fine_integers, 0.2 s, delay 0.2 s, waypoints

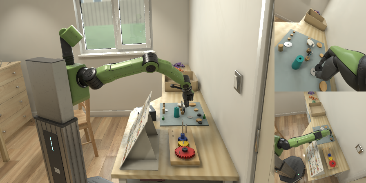R 531 -554 116, 0 0 -100, 99 11 0, 12, tips 16 29 124, 15 66 125, 6 45 63, -10 43 56. Base. Camera -863 -1124 737, 78 54 -32, 55 -83 -6
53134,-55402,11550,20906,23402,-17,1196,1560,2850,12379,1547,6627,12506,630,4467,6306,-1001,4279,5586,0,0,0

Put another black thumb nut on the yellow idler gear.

52869,-55586,11565,20897,23443,20,0,1635,4104,12018,1724,5347,12144,631,4472,6303,-998,4236,5615,-6,0,-2834
